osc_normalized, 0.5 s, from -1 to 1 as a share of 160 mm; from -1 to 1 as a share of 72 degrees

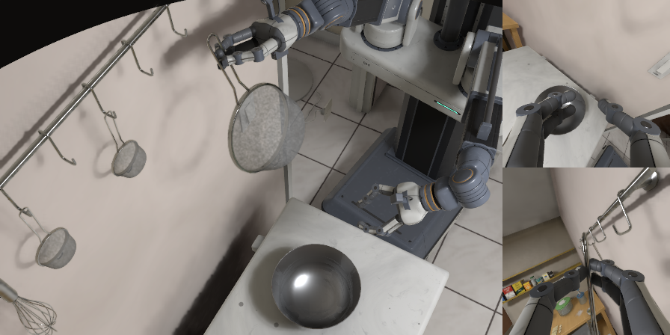R 797 -76 845, 97 -14 18, -6 -93 -37, 0, tips 0 -6 144, 12 10 146, -12 10 146. L 688 182 397, 47 -67 -58, -70 -68 22, 31, tips 0 26 146, 12 -23 147, -12 -23 147. Camera 1260 458 1603, -36 -40 -85, -65 76 -8

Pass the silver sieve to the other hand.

[-0.125, 0.288, -0.330, -0.120, -0.028, 0.239, 1.00, 0.000, 0.000, 0.000, 0.000, 0.000, 0.000, 0.000, 0.000, 0.000, 0.010, 0.020, 0.063, -0.119, -0.175, -0.142, 0.50, 0.000, 0.000, 0.000, 0.000, 0.000, 0.000, 0.000, 0.000, 0.000]
